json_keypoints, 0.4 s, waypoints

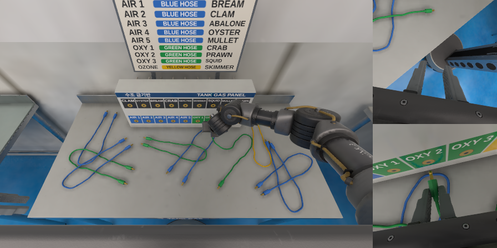R 604 -128 71, 47 1 -88, 0 -100 -1, 14. L 221 491 236, 9 -54 -84, -75 -59 30, 30. Base. Head 0 54. Camera 123 0 791, 58 0 -81, 0 -100 0
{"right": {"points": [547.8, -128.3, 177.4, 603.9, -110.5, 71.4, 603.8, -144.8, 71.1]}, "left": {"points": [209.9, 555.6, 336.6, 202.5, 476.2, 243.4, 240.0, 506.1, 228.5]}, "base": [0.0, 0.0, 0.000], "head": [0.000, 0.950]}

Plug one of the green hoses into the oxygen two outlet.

{"right": {"points": [560.7, -128.3, 173.8, 615.8, -117.5, 67.3, 615.7, -137.6, 67.1]}, "left": {"points": [210.0, 555.0, 336.9, 202.6, 475.9, 243.6, 240.0, 505.9, 228.6]}, "base": [-0.1, 0.0, 0.000], "head": [-0.002, 0.952]}
